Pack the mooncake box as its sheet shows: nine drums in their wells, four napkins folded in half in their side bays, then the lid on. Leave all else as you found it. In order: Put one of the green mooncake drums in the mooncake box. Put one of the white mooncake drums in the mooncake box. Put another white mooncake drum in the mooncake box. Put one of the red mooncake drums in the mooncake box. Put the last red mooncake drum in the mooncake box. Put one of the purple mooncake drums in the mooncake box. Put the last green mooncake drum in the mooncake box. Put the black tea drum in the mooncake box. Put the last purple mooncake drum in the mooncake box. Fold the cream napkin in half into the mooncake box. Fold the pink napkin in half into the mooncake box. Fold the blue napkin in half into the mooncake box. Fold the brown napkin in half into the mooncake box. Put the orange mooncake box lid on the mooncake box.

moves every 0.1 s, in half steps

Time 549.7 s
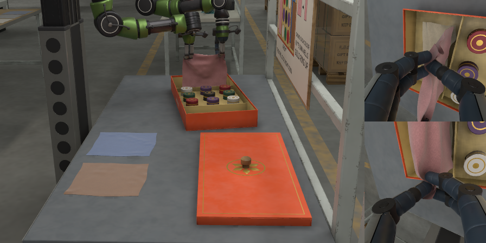C520 R506619799495590544509544411000t500501642i512508647m488513643e427571735 L543618805495590544510544411000t500509645i512500646m488500646e463564826

R497514510 L498514503
R497514510 L497514508
R497512513 L496512512
R496512515 L496512515
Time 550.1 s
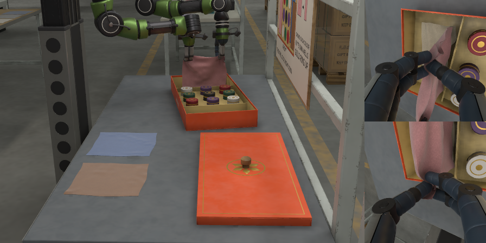C520 R506621801495590544509544411000t500501642i512508647m488513643e428571736 L543621806495590544510544411000t500509645i512500646m488500646e462564827

R495510516 L496510515
R495510519 L497510518
R495510519 L495510519
R494510521 L495510519
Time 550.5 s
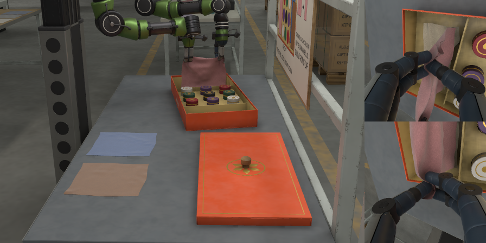C520 R506623804495590544509544411000t500501642i512508647m488513643e428570736 L543623808495590544510544411000t500509645i512500646m488500646e461564828

R494512521 L495512519
R496514522 L497512520
R496516522 L496516522
R496518522 L496518522
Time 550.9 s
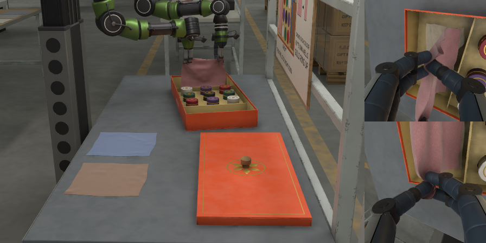C520 R505625807495590544509544411000t500501642i512508647m488513643e429570737 L543625812495590544510544411000t500509645i512500646m488500646e461565829

R494520524 L496520522
R494522524 L496522522
R494524524 L494524524
R494524524 L494524524
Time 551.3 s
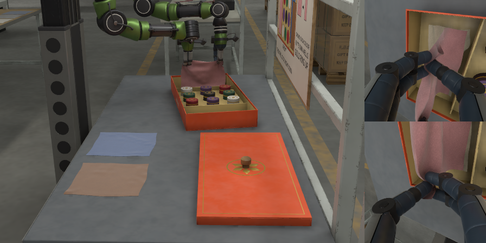C520 R505629811495590544509544411000t500501642i512508647m488513643e430570739 L542629815495590544510544411000t500509645i512500646m488500646e460565830

R494524524 L494524524
R494524524 L496524522
R494524524 L496524522
R494524524 L496524522
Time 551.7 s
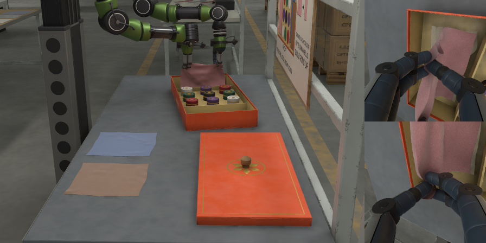C520 R504633815495590544509544411000t500501642i512508647m488513643e432569740 L542633819495590544510544411000t500509645i512500646m488500646e459566832

R494524524 L494524524
R496526522 L496524525
R496526522 L496524525
R494524524 L494524524
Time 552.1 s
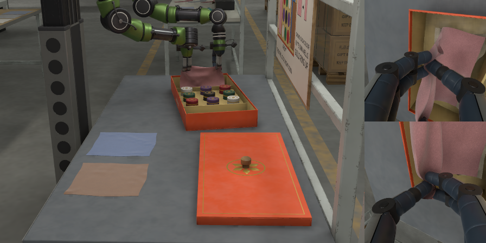C520 R504637819495590544509544411000t500501642i512508647m488513643e434569742 L541637823495590544510544411000t500509645i512500646m488500646e458566833

R494524524 L496524522
R496524522498498499500 L496524522
R497522520 L496524522
R497520520 L495522519
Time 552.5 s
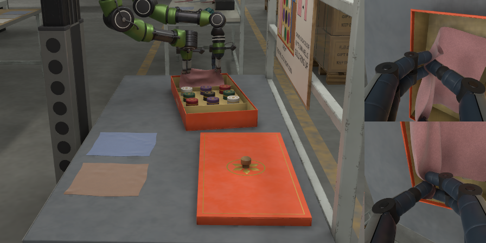C520 R504641823495590543510544411000t500501642i512508647m488513643e437568745 L541641827495590544510544411000t500509645i512500646m488500646e458566834

R495520519 L497520518498500499500
R495518516 L495518516
R496516515498502499500 L495516516
R495514514 L496514515498500499500
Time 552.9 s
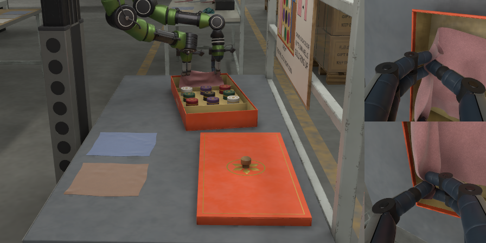C520 R503645826495590543510543410000t500501642i512508647m488513643e439567747 L541645830495590543510543410000t500509645i512500646m488500646e458566835

R496514512 L496512512
R495512509 L497510510
R497508508 L497508508
hold
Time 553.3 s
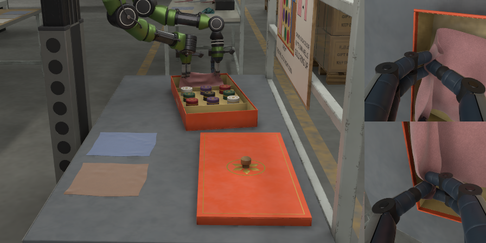C520 R503647828496590542510543410000t500501642i512508647m488513643e440566748 L540647832496590542510543410000t500509645i512500646m488500646e458566835

hold
hold
L497498500
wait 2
R498500499497498500500 L498500499499500502500
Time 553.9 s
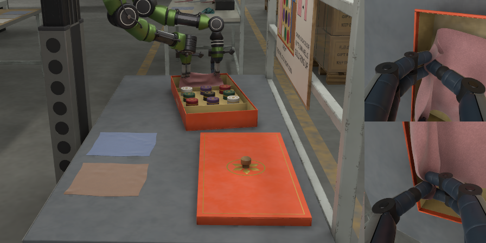C520 R503647828496590542510543410000t500501642i512508647m488513643e440566748 L540647832496590542510543410000t500509645i512500646m488500646e458567836

R498502499 L500502497
R498504496 L499504494
R498508493 L498508493498500499500
R499512489497500500500 L497512490497500500500
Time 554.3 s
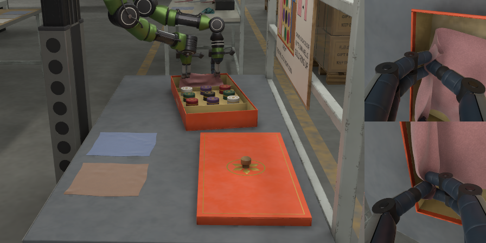C520 R503648828495591541510542410000t500501642i512508647m488513643e441565749 L540648832495591542510542410000t500509645i512500646m488500646e458566835

R499514489 L499514489496500499500
R500516487496500499500 L500516487496500499500
R499516484493500500500 L499516484493500500500
R499518484491500498500 L499516484491500498500
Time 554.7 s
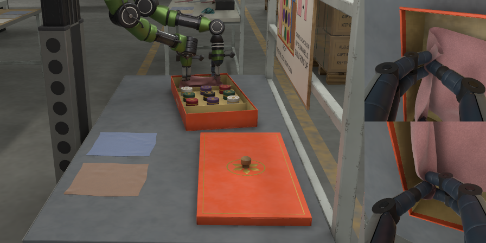C520 R503651826495592539510539408000t500501642i512508647m488513643e442565749 L541651829495592539510539408000t500509645i512500646m488500646e459566835

R499516484488500499500 L501516483488500499500
R499516484487500497500 L501516483487500497500
R501514483484500498500 L500514480484500498500
R499514482484500498500 L500514480484500498500
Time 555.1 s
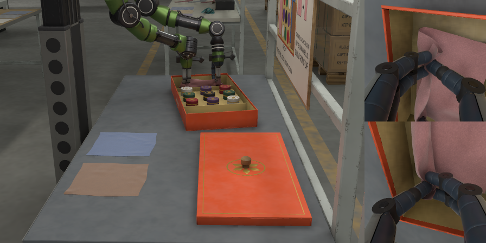C520 R504654823496595532511532406000t500501642i512508647m488513643e443565749 L541654827496595532510532406000t500509645i512500646m488500646e460566835

R500512480482500497500 L500512480481500498500
R500512480481500498500 L500512477481500498500
R500510480480500497500 L500510477480500497500
R500508480480500497500 L498508476480500497500
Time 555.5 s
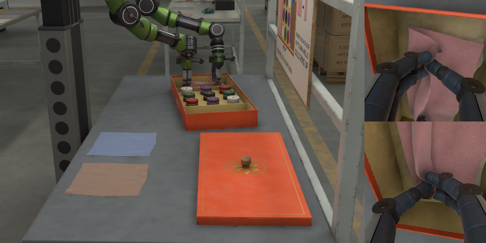C520 R504656820497598522511522403000t500501642i512508647m488513643e443565750 L541656823497598522510522403000t500509645i512500646m488500647e461565836

R499506479480500497500 L500506477480500497500
R499506479478500499500 L500506477478500499500
R499506479478500499500 L500506477478500499500
R500504480480500497500 L501504476480500497500
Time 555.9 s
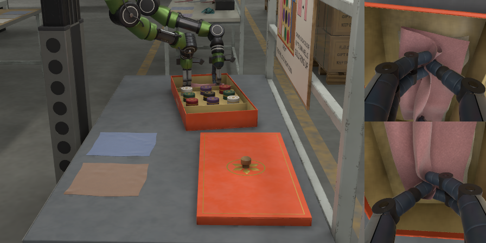C520 R504658816498599510511510401000t500501642i512508647m488513643e442565751 L541658819498599510511510401000t500509645i512500646m488499647e461565837

R500504480480500497500 L501502476480500497500
R500502480480500497500 L500502477480500497500
R500500480480500497500 L500500477481500498500
R501500483482500497500 L501500478482500497500
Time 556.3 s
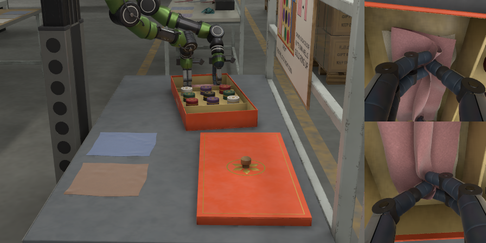C520 R505658813500600499511499401000t500501642i512508647m488513643e442564752 L542658815499600499511499401000t500509645i512500646m488499647e462565838

R501500483482500497500 L501500478482500497500
R499500484484500498500 L500500480484500498500
R498500486487500497500 L499500484487500497500
R499500489491500498500 L500500487490500500500
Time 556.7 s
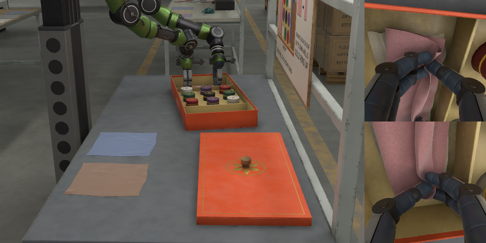C520 R505658810501600491511491401000t500501642i512508647m488513643e442564753 L542658812501600491510491401000t500509645i512500646m488499647e463565838

R498500493493500500500
R498500496
L497498498498500499500
hold
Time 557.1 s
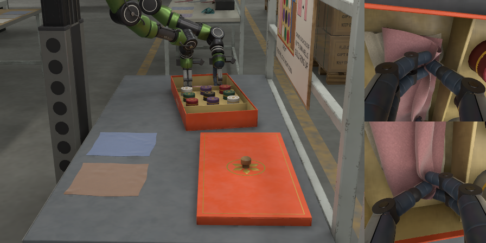C520 R505659810501599488511488401000t500501642i512508647m488513643e443564753 L543659811501599489511489401000t500509645i512500646m488499647e464564838

hold
hold
R498498499503500500500 L498498499503500500500
R497498500506500499500 L499500502504500501500
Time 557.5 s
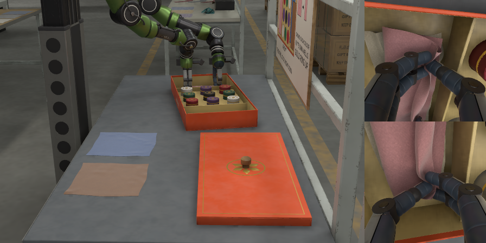C520 R505659810501599489511489401000t500501642i512508647m488513643e443564753 L542659812501599489511489401000t500509645i512500646m488499647e463564838

R497498500510502500500 L498500503509500502500
R498498503513502500500 L497498508512500501500
R498500503516500502500 L497498510514500501500
R496500505517500501500 L496498512517500501500
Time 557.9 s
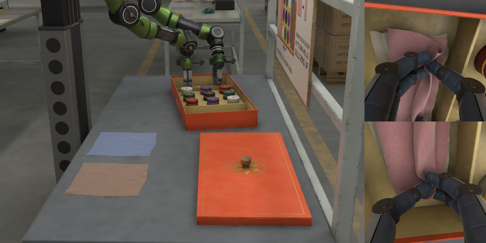C520 R505659811501600496511496401000t500501642i512508647m488513643e442564752 L542659813500600496511496401000t500509645i512500646m488499647e463564838

R496500505519500502500 L497500510517500501500
R496500505519502502500 L497500510519498502500
R496500505516502502500 L497500510517498501500
R498500503514500501500t500518489m500493498 L498498509514500501500t500476486i500518490m500519489
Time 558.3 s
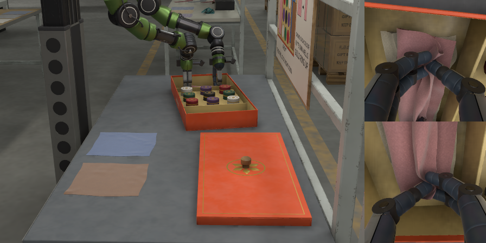C520 R505659812499600506510506401000t500501642i512508647m488513643e441565750 L542659815499600505511505401000t500509645i512500646m488499647e463565837

R499500502510500500500t500512493i500483492m500494499 L498498506510500500500t500482490i500512493m500513492
R497498500t500497500i500495497m500497502 L498498503t500492497i500500498m500501497
Rt500487503i500503499m500499503 Lt500503500i500489500m500489500
Rt500485503i500505499m500500503 Lt500505501i500488501m500488500
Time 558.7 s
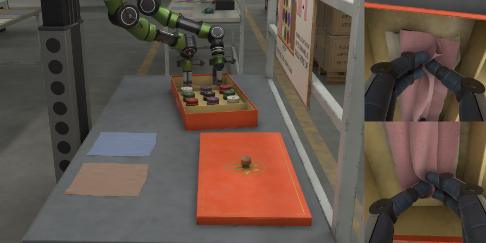C520 R505659812499600509510509401000t500494644i512509647m488512645e441565749 L542659816499600508511509401000t500509645i512495646m488494646e462565836

Rt500485503i500505499 Lt500507501i500488501m500489500
Rt500493501 Lt500504501i500494501m500494501
Rt500499500i500501500 Lt500501500i500498500m500498500
Rt500500499i500502501m500502500 Lt500501500i500499500m500499500
Rt500500499
Rt500497500i500503500m500503500 Lt500503500i500497500m500497500
L498496499t500503500
